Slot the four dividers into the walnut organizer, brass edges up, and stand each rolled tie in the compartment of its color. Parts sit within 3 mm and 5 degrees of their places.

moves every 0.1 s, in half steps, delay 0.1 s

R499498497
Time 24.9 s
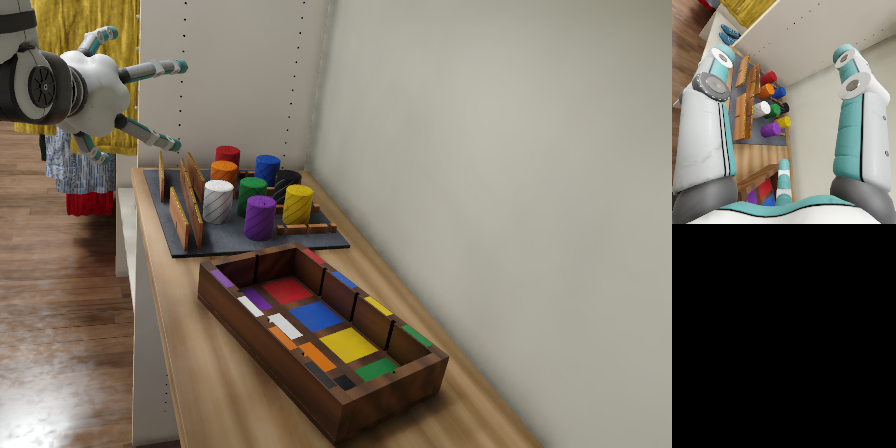C525 R436560452515526595599494486158t500410647i585472647m553573647r447573647l415472647e406444387

B503503500
B511512500
B521523500
B530533500
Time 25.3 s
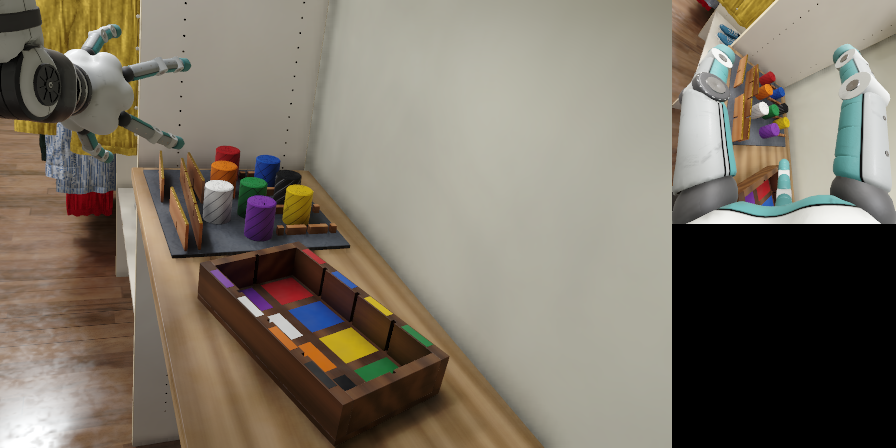C525 R437560455515526595599493486158t500410647i585472647m553573647r447573647l415472647e407444390

B536540501
B538542501
B537540501
B532535500
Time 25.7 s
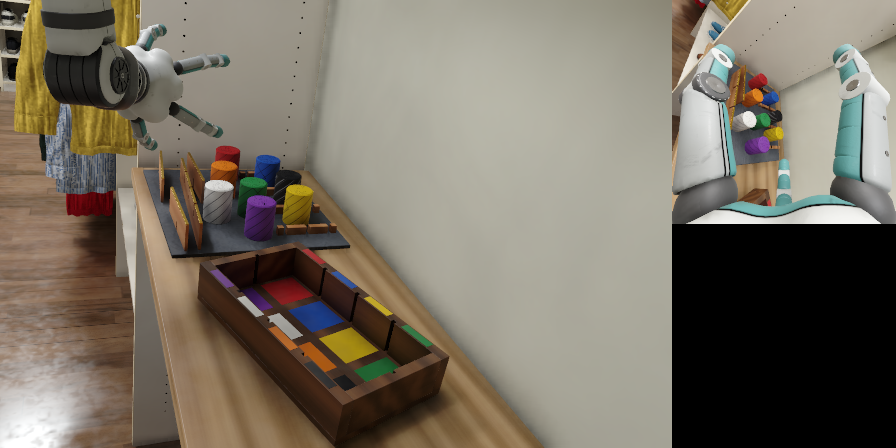C525 R448560478515526595599494486158t500410647i585472647m553573647r447573647l415472647e416444409

B524526500
B513515500
hold
R495496491
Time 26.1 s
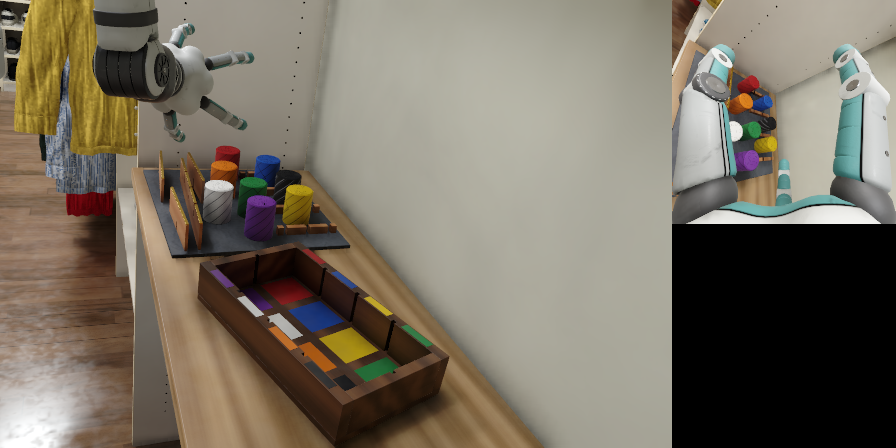C525 R454560490515526595599494487158t500410647i585472647m553573647r447573647l415472647e423444424

hold
hold
hold
hold
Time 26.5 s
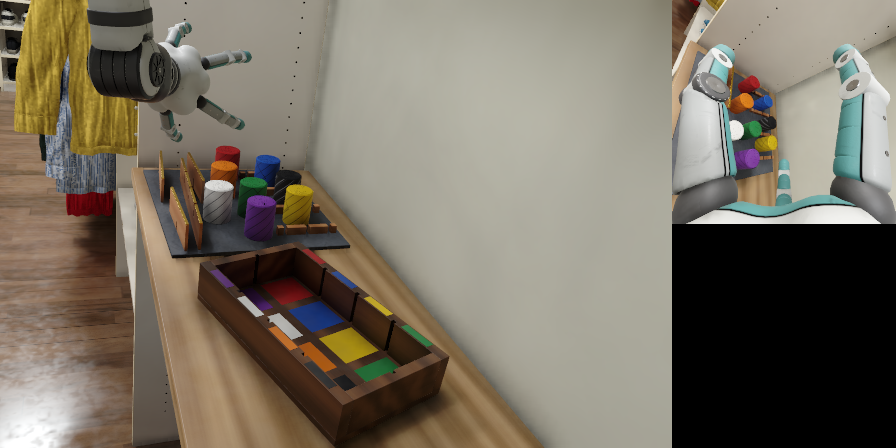C525 R453560488515526595599494486158t500410647i585472647m553573647r447573647l415472647e423444423

hold
hold
R497508503496492505500t500501500i499500500m499499500r501499500l501500500
R498518510494484510500t500504500i496501500m497496500r503496500l504501500
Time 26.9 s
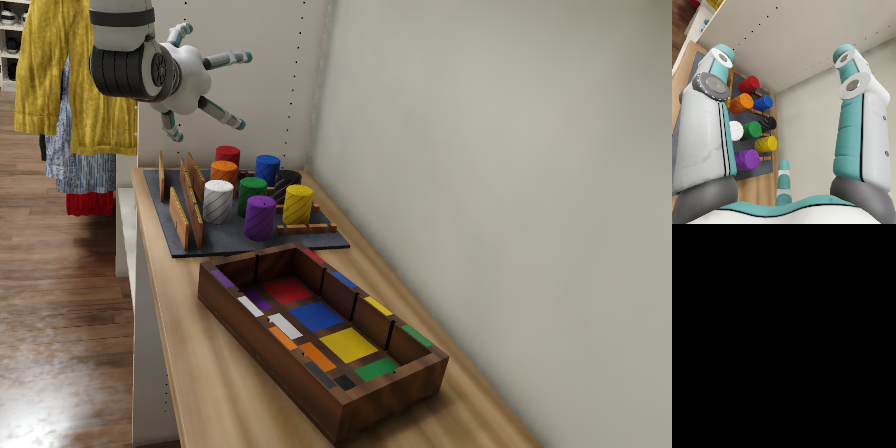C525 R453560489514527595599494487158t500410647i585472647m553573647r447573647l415472647e423444424

R498522514491478511500t500508500i493503500m496494500r504494500l507503500
R498524516487472510500t500510500i491503500m495492500r505492500l509503500
R497526518479468509500t500510500i490503500m494492500r506492500l510503500
R497528518473464508500t500508500i490503500m494492500r506492500l510503500
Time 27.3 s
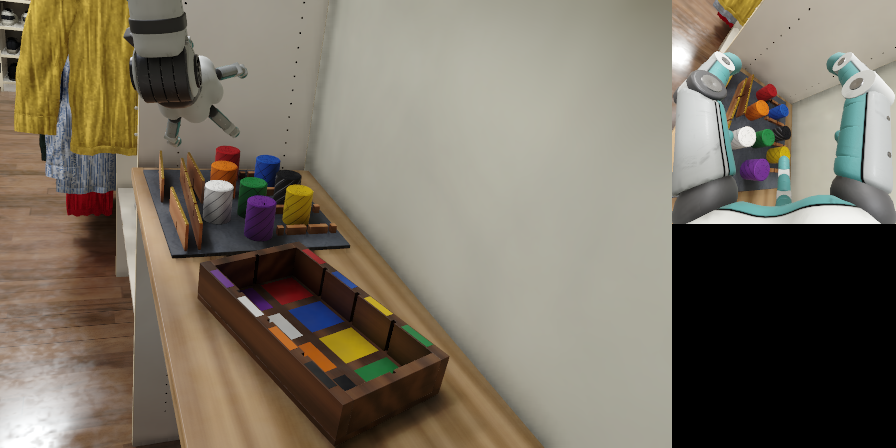C525 R452567493491538592600503509141t500421647i575476647m546563647r454563647l425476647e427447426

R497528518470462505500t500506500i490503500m494492500r506492500l510503500
R497526518468464500500t500505500i490503500m494491500r506491500l510503500
R497524518466466494500t500506500i490503500m494491500r506491500l510504500
R497522518463468491500t500507500i490504500m494491500r506491500l510504500
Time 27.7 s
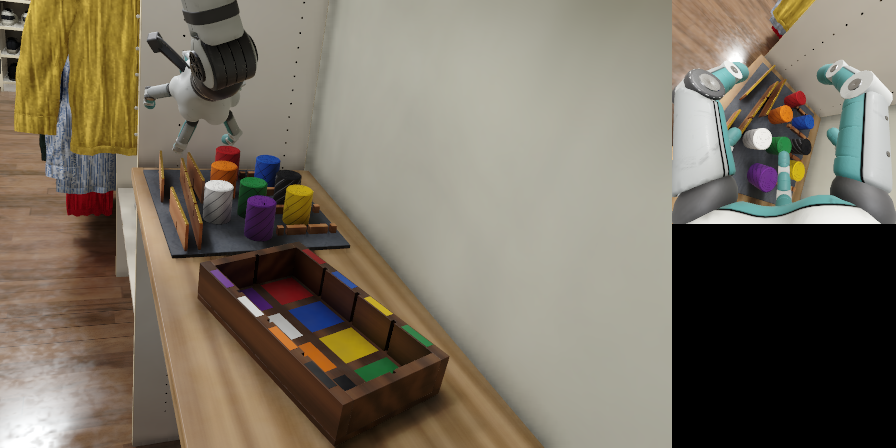C525 R451573497469555577595509531122t500428647i564479647m540555647r460555647l436479647e427448431

R495520517462470487500t500508500i490504500m493491500r507491500l510504500
R495520517464472483500t500508500i489504500m493491500r507491500l511503500
R495522517465472481500t500508500i489503500m493491500r507491500l511503500
R495522517463474478500t500508500i489503500m493491500r507491500l511503500
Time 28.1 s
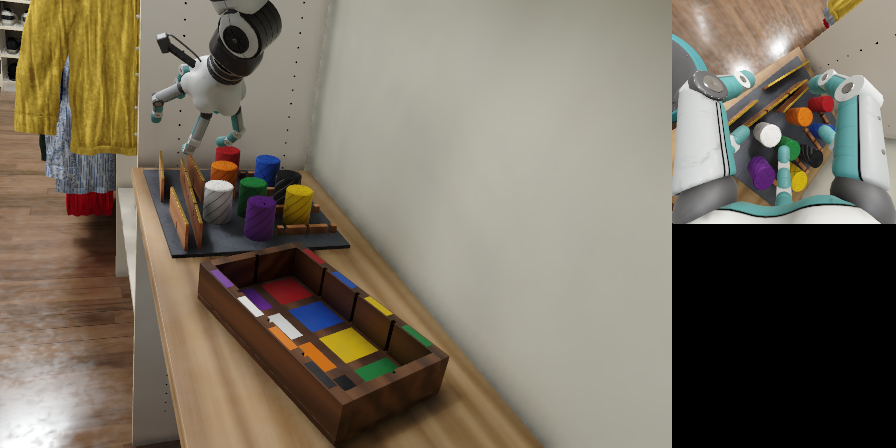C525 R451579500462577551586510549098t500438647i552483647m532544647r468544647l448483647e423448438

R493522517465476475500t500508500i489503500m493491500r507491500l511504500
R492522518468478472500t500509500i489504500m493490500r507490500l511504500
R491524518472478469500t500510500i488504500m493490500r507490500l512504500
R491526518472478467500t500511500i488504500m493490500r507490500l512504500
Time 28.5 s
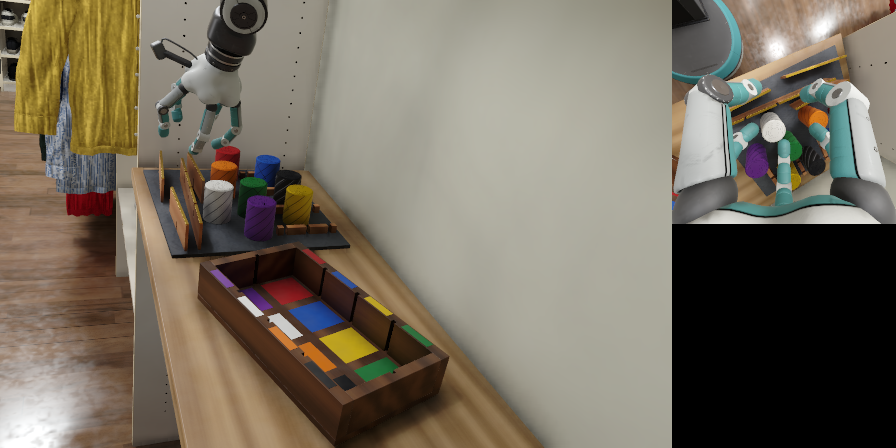C525 R450586505474595520577508563070t500450647i538488647m523532647r477532647l462488647e417449449

R492528518477478467500t500511499i488504499m493490499r507490499l512504499
R492530518481480468500t500511499i489504499m493490499r507490499l511504499
R491530518484482470500t500511500i489504500m493490500r507490500l511503500
R491530518490482472500t500511500i495502500m497496500r503496500l505501500
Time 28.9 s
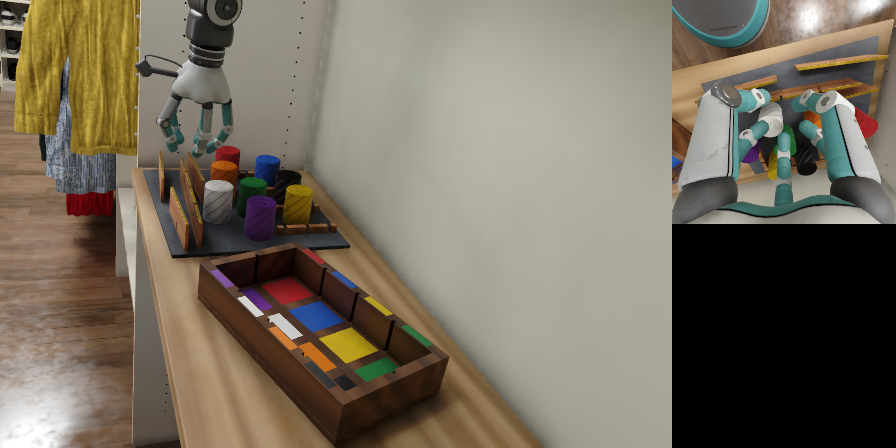C525 R449593509496600502568501574042t500464646i525492647m515520647r485520647l475492647e412451457

R491528518495484476500t500511500i495501500m497496500r503496500l505501500
R492526514497486481500t500511500i497501500l503501500
R495522513497488486500t500502499i494502498m496495498r504495498l506502498
R495520511498492488500t500511494i481506489m488484489r512484489l520507489
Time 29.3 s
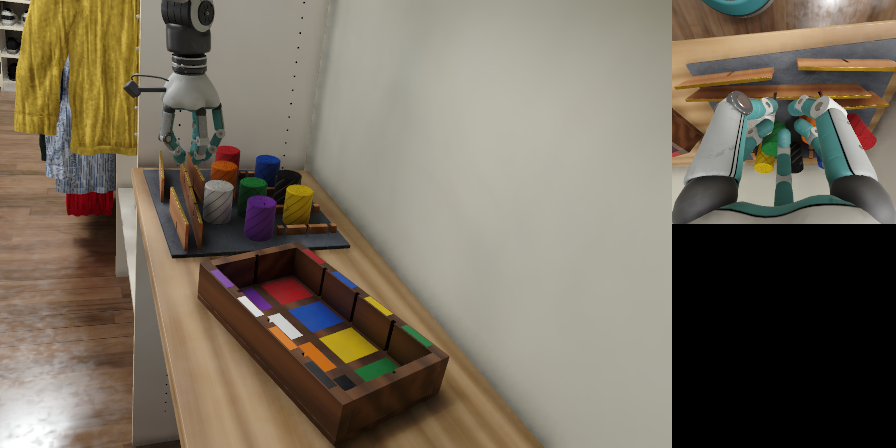C525 R448598512509600499560495580028t500476647i520493647m513517647r487517647l480493647e409453462

R496512505500496494500t500502500i499500500m499500500r501500500l501500500
Rm503504503r497504503
Rt500499503
Rt500504499i496502498m497496498r503496498l504502498
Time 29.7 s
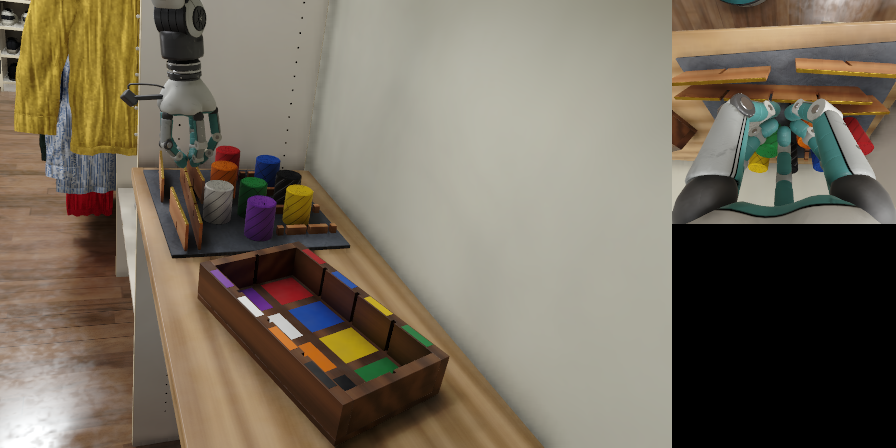C525 R448601514513599499557493582023t500478646i517494646m511515646r489515646l483494646e409455465

Rt500502500i502500500m501501500r499501500l498500500
Rl497500501
R499496497
Ri502499501
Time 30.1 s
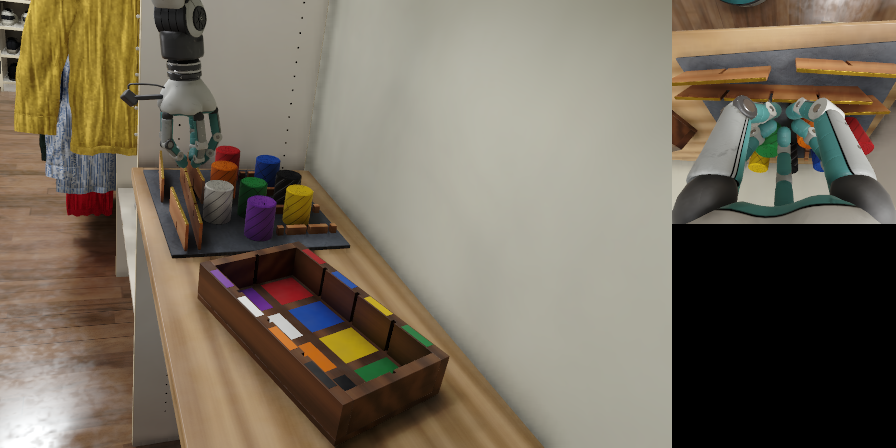C525 R448601514513599499557493582022t500480646i518494646m511515646r489515646l482494646e409455465

R498496495
hold
hold
hold
R501504498
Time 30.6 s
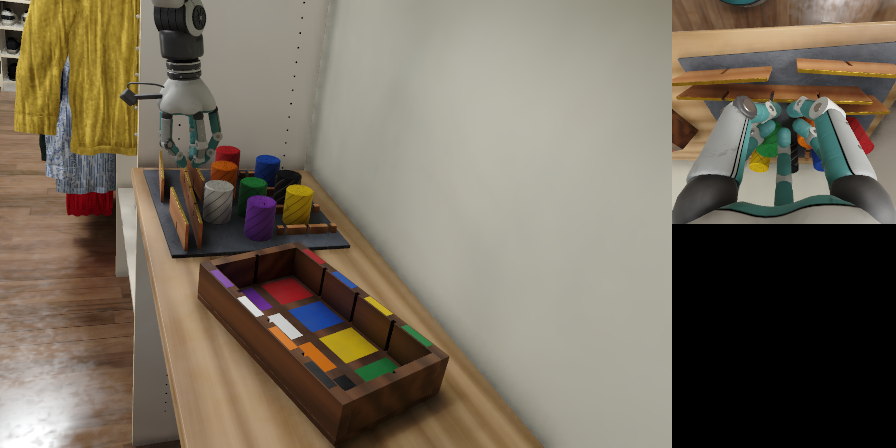C525 R448601513513599499557493582023t500480646i519494646m512516646r488516646l481494647e408454464

R501512498
R501520498
R503526499
R503528499
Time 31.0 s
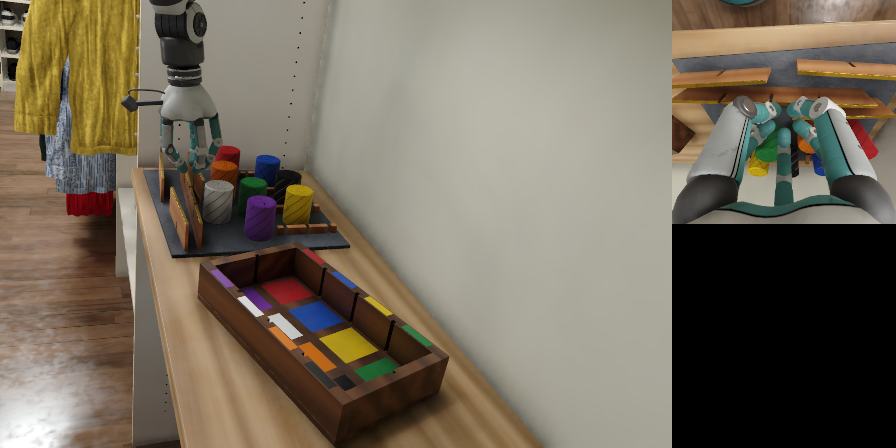C525 R448605514513599499557493582023t500480646i519494646m512516646r488516646l481494647e410457467

R502528496
R499528497
R499528497
R499522497
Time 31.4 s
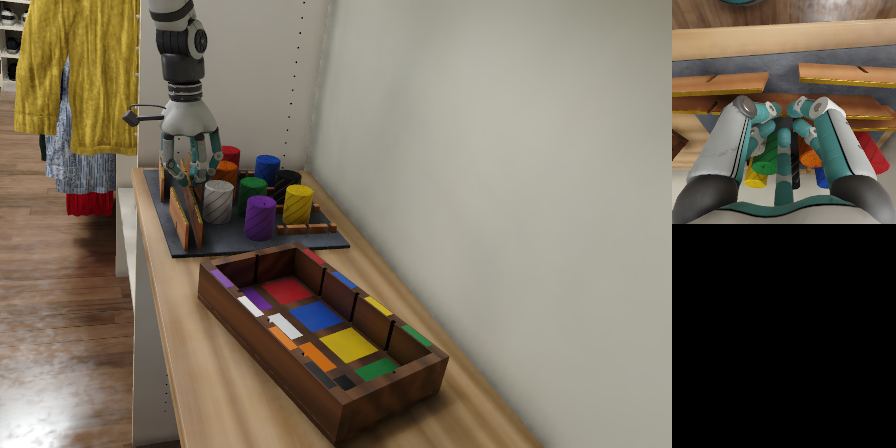C525 R449612514513599499557493582023t500480646i519494646m512516646r488516646l481494647e412462470

R499514497
R499506497
hold
R499498497
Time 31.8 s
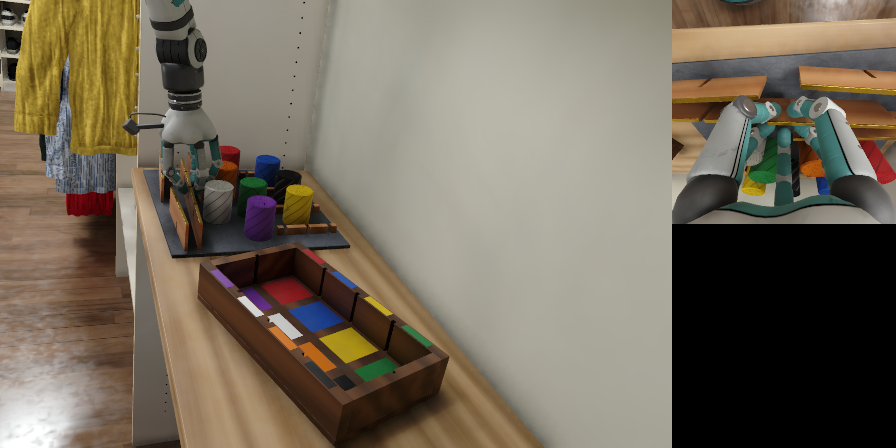C525 R449614514513599499557493582023t500480646i519494646m512516646r488516646l481494647e413463471

Rt500501500i499500500m499499500r501499500l502500500
Rt500504500i496501500m497496500r503496500l505501500
Rt500504500
Rt500504500i496502500m497496500r503496500l505502500
Rt500499500m497496500r503496500l506502499
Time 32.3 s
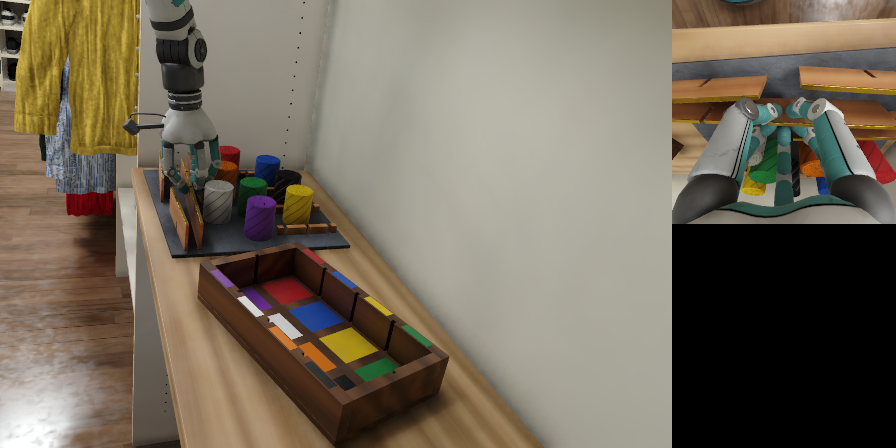C525 R449614514513599499557493582017t500483647i516494647m509514647r491513646l484495647e413463471

Ri501500500m497495500r503496500
Rt500505498i494502497m498495497r503496498l506501497
Rt500512494i485505491m493488491r507490491l514503491
Rt500517491i477508485m488483485r512484485l521506485
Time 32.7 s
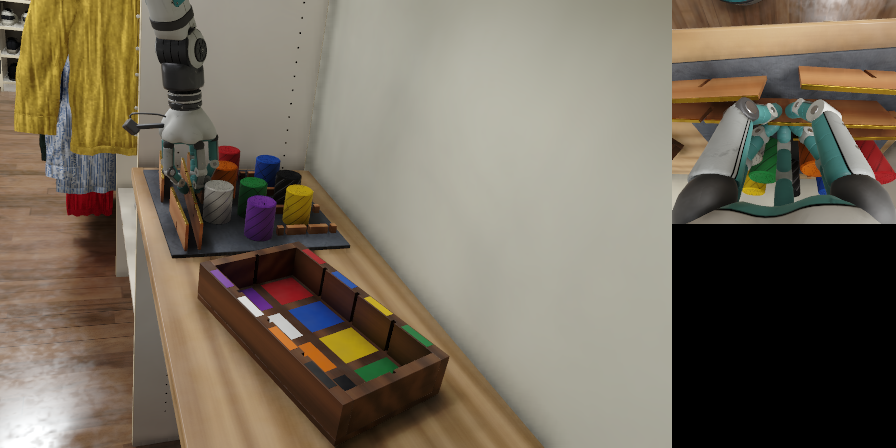C525 R449614514513599499557493582011t500484646i515494647m507511647r493509646l488497646e413463471

Rt500516491i478508485m488482485r511484486l521506485
Ri481509486m489483486
R496498498499500502500i482509487m490484487l520504486
R496498498498500504500
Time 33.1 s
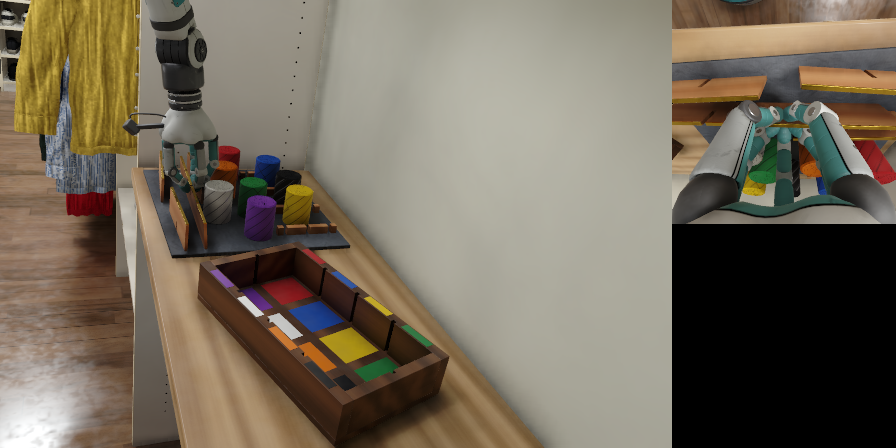C525 R449614514513599499557493582006t500487645i511495645m505510645r495507643l489498645e413463471

R497498497498500506500
R497498497498500506500
hold
Rt500514491i483510487
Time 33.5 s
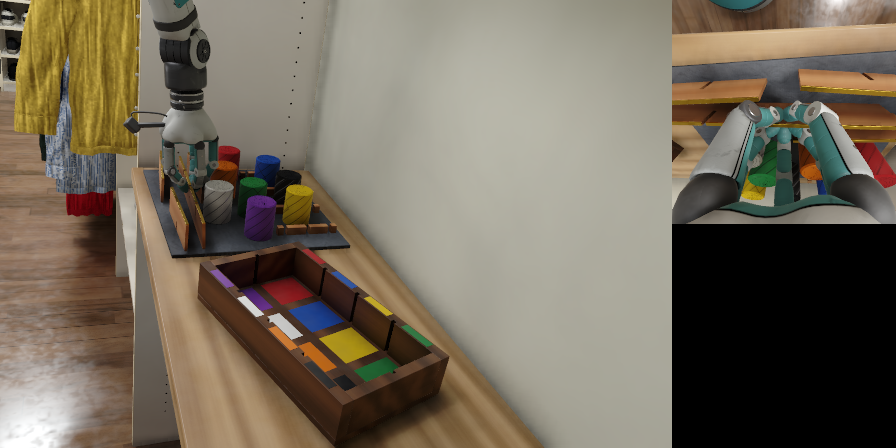C525 R448614513509600497557497582006t500487645i511495645m505510645r495507643l489498645e414464471

hold
hold
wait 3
R499484497i483511488m490484488
R500468496
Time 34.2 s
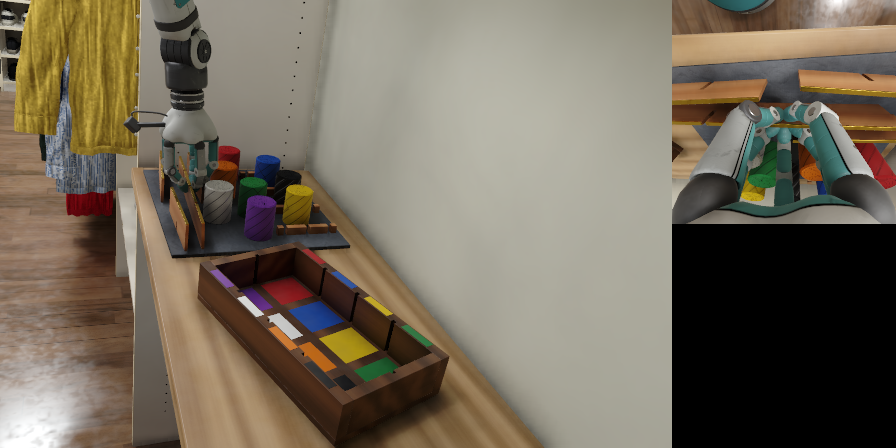C525 R448614513509600497557497582006t500487645i511495645m505510645r495507643l489498645e414464471

R503444493
R509426484499498502500
R523422460499494502500
R539428436499492502500
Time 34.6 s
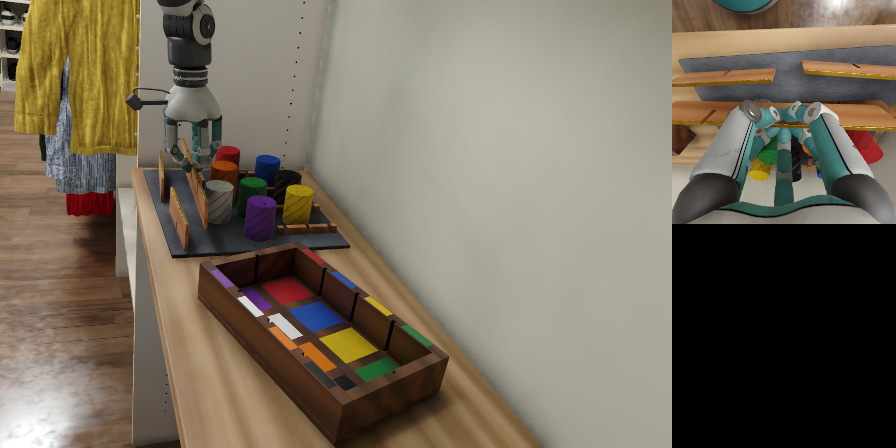C525 R451599509509600497556497583006t500487645i511495645m505510645r495507643l489498645e411454462

R554444416499492502500
R563460405499490502500t499514491i484512487l521503486
R568474398497490501500
R568484398498490499500
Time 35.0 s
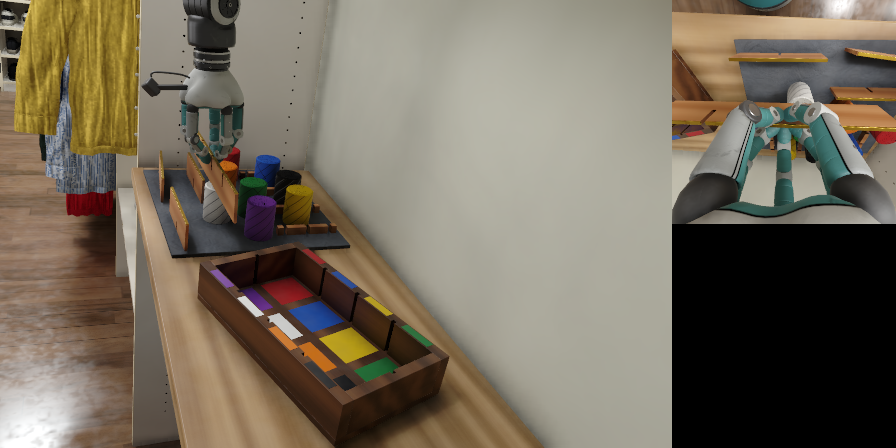C525 R464590490507600498550498587006t500487645i511496645m505510645r495507643l489498645e414447448

R567492396498488499500
R567496396497488501500
R567498396497488501500
R569498396497488501500
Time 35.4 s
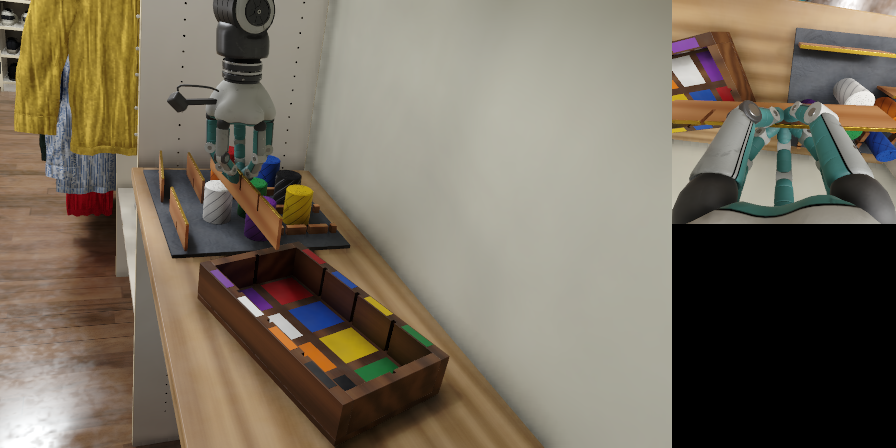C525 R479589467506600498542500591006t500487645i511496645m505510645r495507643l489498645e421446438

R569500396500488500500
R567502396500488500500
R567504396497488501500
R566508397497490501500t499514491i484513487
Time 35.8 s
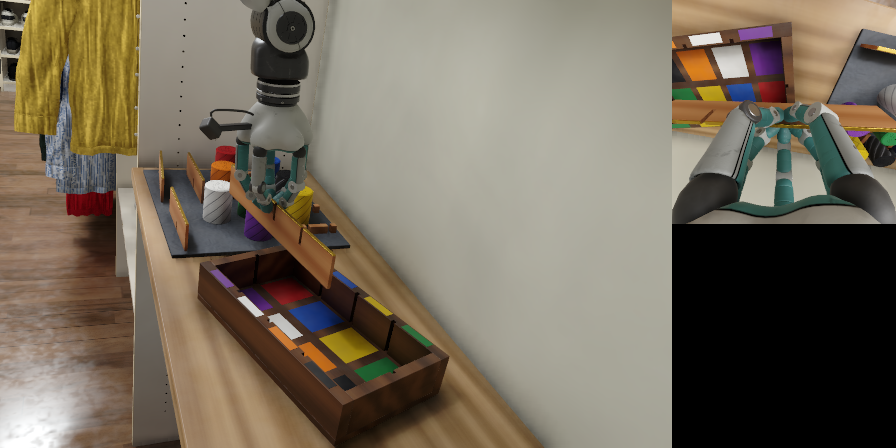C525 R492590448506600498534500594006t500487645i511496645m505510645r495507643l489498645e426448430

R560512406498492499500
R551516417498492499500
R538518438
R526520459498498499500
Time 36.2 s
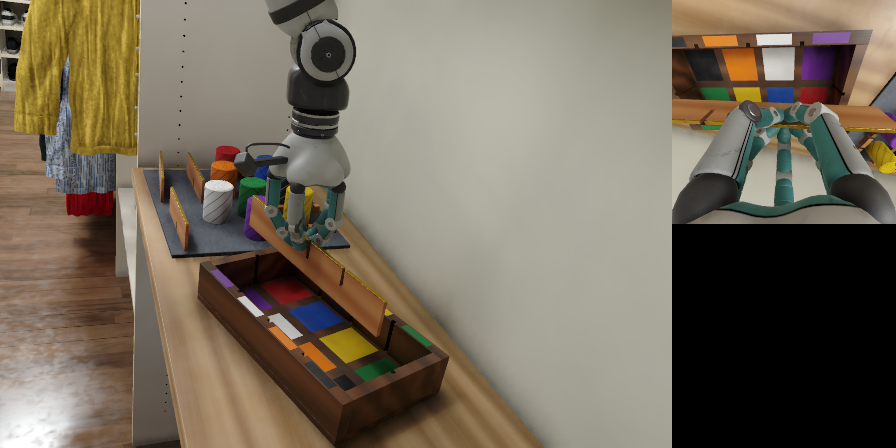C525 R505593429505600498528501596006t500488645i511496645m505510645r495507643l489498645e435453421

R514518477498498499500
R507514488
R503510493
R500508496t499514491i485513488
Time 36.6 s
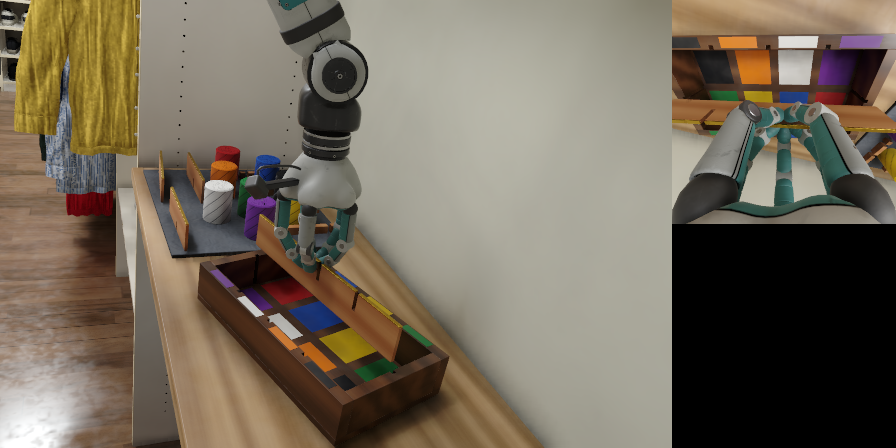C525 R508597424505600497527501596006t500488645i511496645m505510645r495507643l489498645e439457419

Rt499514491
R498500499t499514491
Rt499514491i485514487
Rt499514491
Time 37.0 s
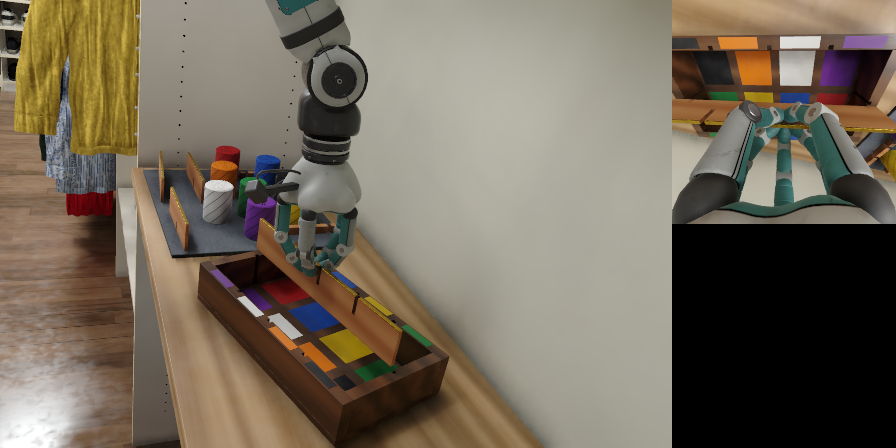C525 R508598424505600497527502596006t500488645i511496645m505510645r495507643l489498645e440457419

Rt499514491
Rt499514491m491483488
Rt499514491i485513488
R499500497501498498500t499514491
R501504498499496497500t499514491
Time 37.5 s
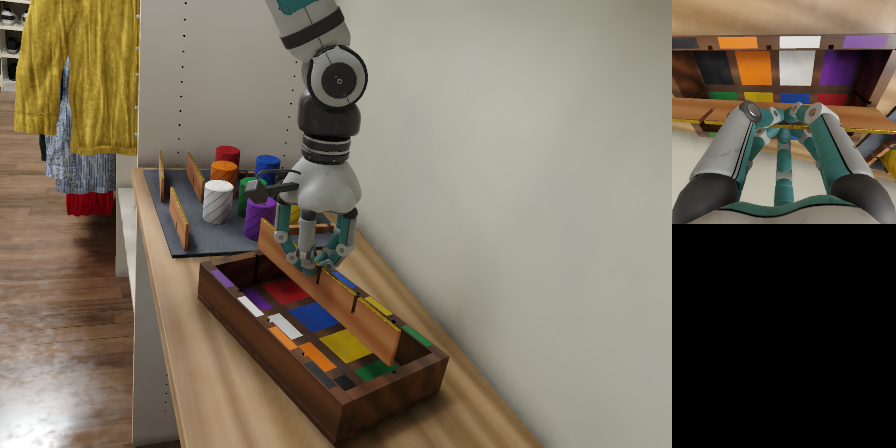C525 R508598424505600497526501596006t500488645i511496645m505511645r495507643l489499645e440457419

R501504498498496499500t498514491
R500504500498496499500t498514491i485514488
R498504499t498514491
R498506499t498514491
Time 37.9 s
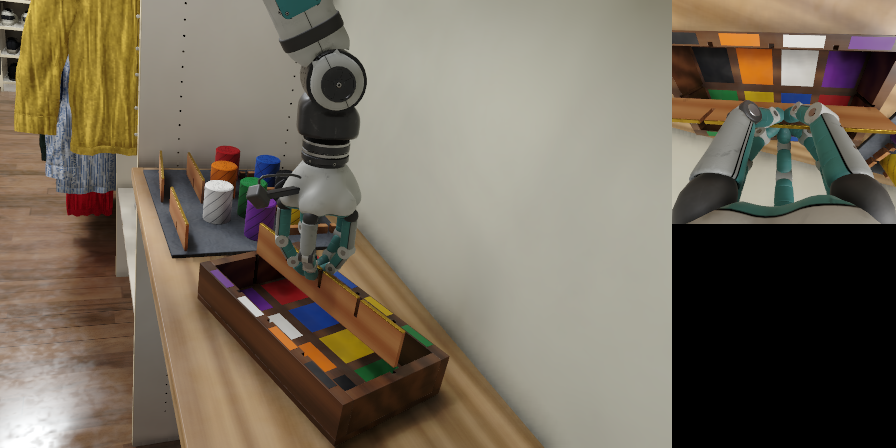C525 R508599424506600496524502597006t500488645i511497645m505511645r495507643l489499645e440458419

R498506499t498514491l520504486
R498504499t498514491
R496504498t498514491
R496506500t498514491m492482488
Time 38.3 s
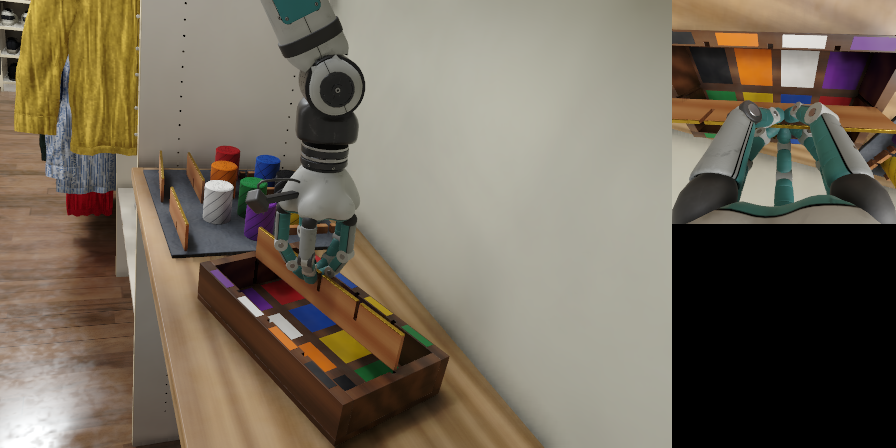C525 R508601424506600496524502597006t500488645i511497645m505511645r495507643l489499645e441459419

R498508499t498514491
R499508497502500501500t498514491
R499508497t498514491
R499508497502500501500t498514491
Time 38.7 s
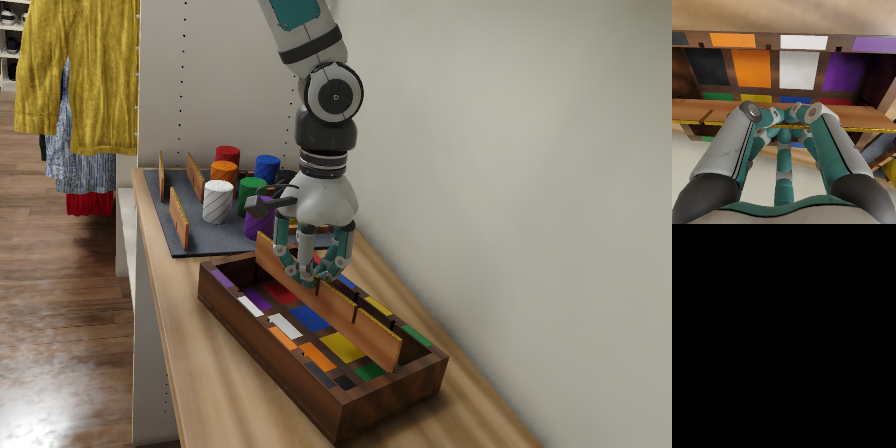C525 R508603424506600497524502597006t500488645i511497645m505511645r495507643l489499645e442460419

R501510498t498514491
R499510497t498514491
R499510497t498514491
R498508499t498514491m492482487
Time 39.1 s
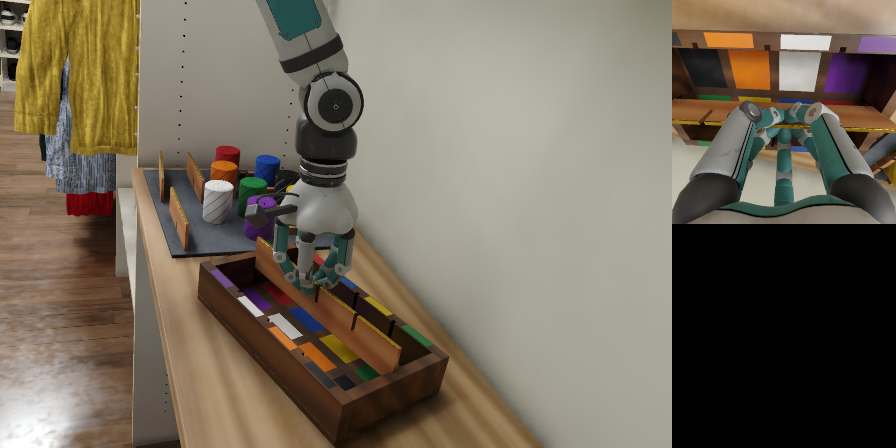C525 R508606424505600497524501597006t500488645i511497645m505511645r495507643l489499645e444462419

R498508499t498514491
R498508499t498514491
R499510497t498514491
R499510497t498514491
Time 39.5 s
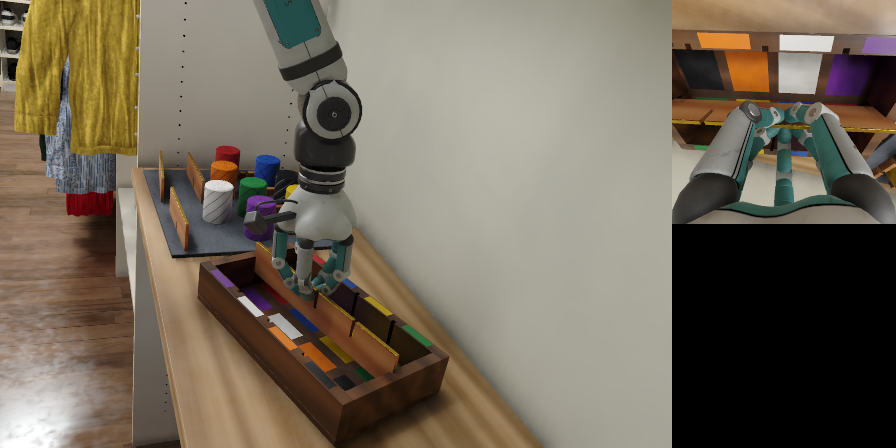C525 R508608424505600497524501597006t500488645i511497645m505511645r495507643l489499645e445463419

R498510499t498514491
R498508499t498514491i486514488
R498508499t498514491
R498508499t498514491
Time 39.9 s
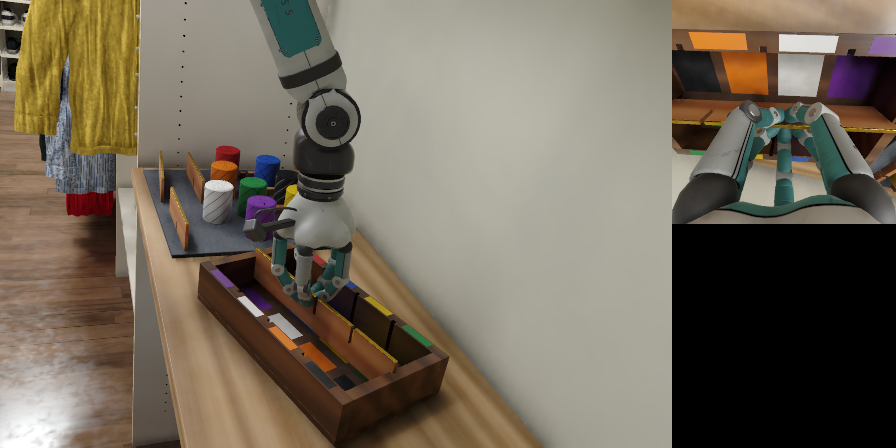C525 R508611424505600497524501597006t500488645i511497645m505511645r495507643l489499645e446465419

R498510499t498514491
R498510499t498514491
R498508499t498514491m492481487
R498506499t498514491
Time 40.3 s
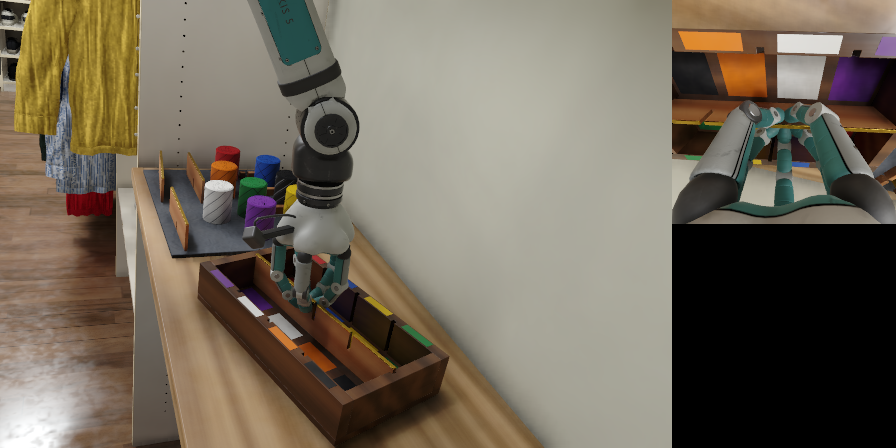C525 R508613424505600497524501597005t500488645i511497645m505511645r496507643l489499645e447466419

R499504497t498514491
R499500497t498514491i486515488
Rt498514491
Rt498514491
Rt498510494i488507492m493486491r507490492l516503491
Rt499504498i496504497m498495497r502496497l506501497
Rt500499500i501500500m501500500r499500500l499500500
hold
R500500500m500499499r500500499
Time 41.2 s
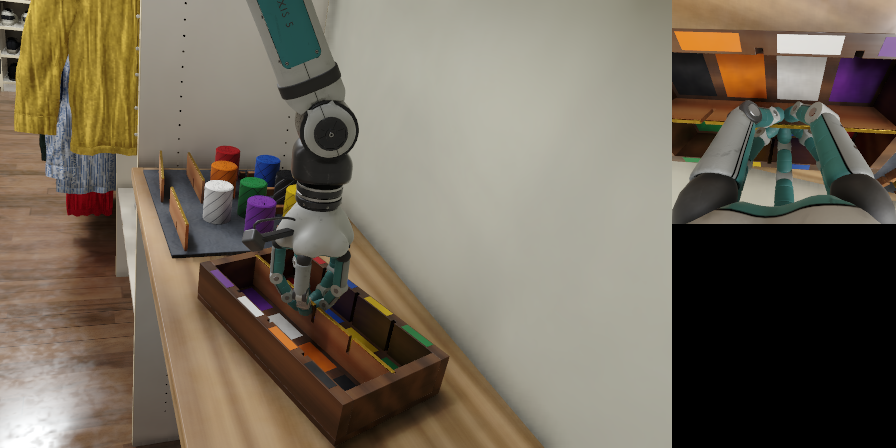C525 R508614424505600497524501597010t500486645i513496645m506513646r494508644l486499646e448467419

Rm500499499r501499499
R500498500500502500500t500500499i501501499m500500499r500500499l501500499
Rt500498499i502501499m501500499r499501499l500499499
R502498501500502500500t500499499r500500499l500500499
R502494501t500495500i505500500m503503500r497504501l496498500
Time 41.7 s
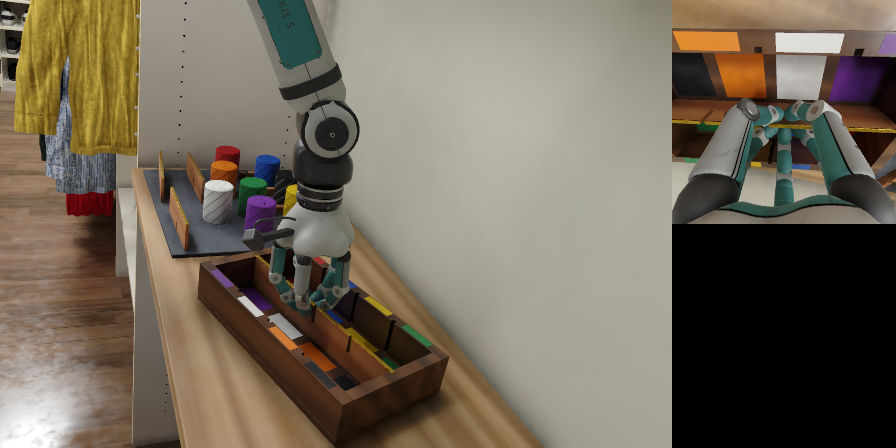C525 R509614424505600497525501597012t500485645i514495645m507514646r494509643l486498645e448467420

R502490501501502498500t500491501i509499501m505505501r494508503l493496501
R502488501t500490501i510498501m505505501r493509503l493496501
R500488500t500494502i508498502m504503501
R498492499t500499501i502498501r497504501l497498500
